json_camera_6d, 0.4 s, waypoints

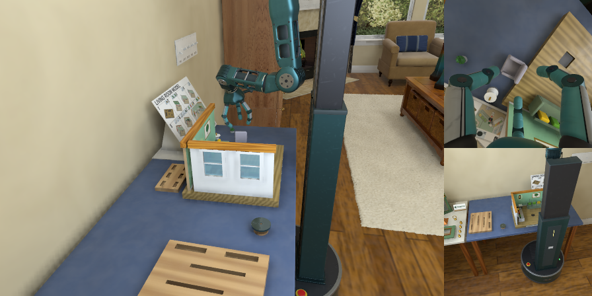R 78 -122 1385, 24 87 43, -13 47 -88, 75, tips 0 -46 153, 40 23 153, -39 23 153. Base. Camera 631, -5 -89 -44
{"arm": {"position": [0.078, -0.122, 1.385], "rotation": [0.964, -0.152, -0.220, -0.127, 0.466, -0.876], "gripper": 0.075, "thumb": [0.000, -0.046, 0.153], "index": [0.040, 0.023, 0.153], "middle": [-0.039, 0.023, 0.153]}, "base": [0.000, 0.000, 0.000]}

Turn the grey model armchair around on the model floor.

{"arm": {"position": [0.088, -0.114, 1.418], "rotation": [0.990, 0.007, -0.138, -0.126, 0.447, -0.886], "gripper": 0.075, "thumb": [0.000, -0.046, 0.153], "index": [0.040, 0.023, 0.153], "middle": [-0.040, 0.023, 0.153]}, "base": [0.000, 0.000, 0.000]}
